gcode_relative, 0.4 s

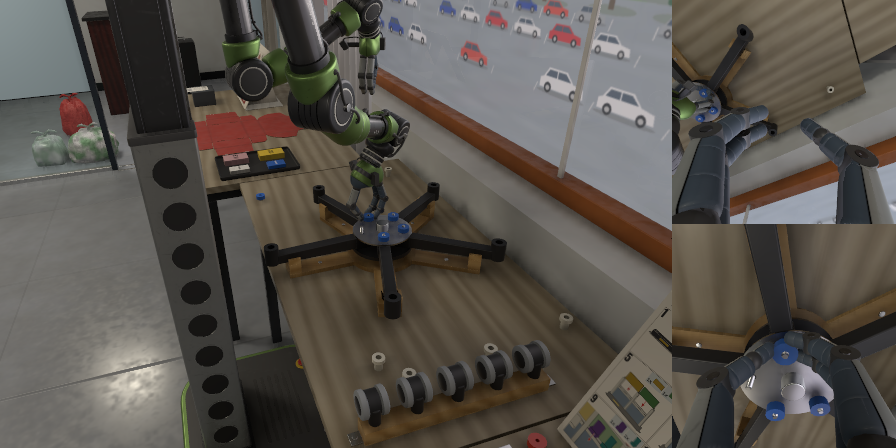R 342 54 95, 0 0 -100, 98 21 0, 14, tips 0 -18 144, 12 9 144, -12 19 146. L 450 303 362, 0 0 -100, 58 81 0, 36, tips 0 27 146, 12 -26 146, -12 -26 147. Base. Camera -86 -1026 740, 26 82 -50, 95 -32 -3

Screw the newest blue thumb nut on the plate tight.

T1 G91 G1 X-0.8 Y-0.1 Z0.8 A0.4 B0.2 C-6.7 S0.5
T1 M100 (thumb) 0.0 -1.1 0.7
T1 M100 (index) 0.0 1.0 0.3
T1 M100 (middle) 0.0 1.3 0.3
T2 G91 G1 X0.3 Y0.0 Z-0.1 A0.0 B0.0 C0.0 S36.0
